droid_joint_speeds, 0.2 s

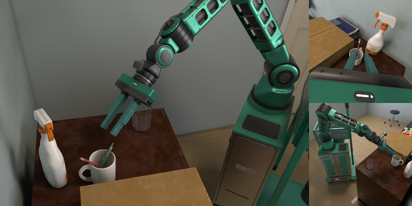R joints -22 34 46 98 4 6 152, 663 637 177, 18 78 -60, 97 -23 0, 32. Camera 276 1173 801, 33 -71 -62, -89 -46 6

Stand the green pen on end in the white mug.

[0.24, -0.41, 0.06, 0.13, -0.12, 0.38, 0.16, 0.75]
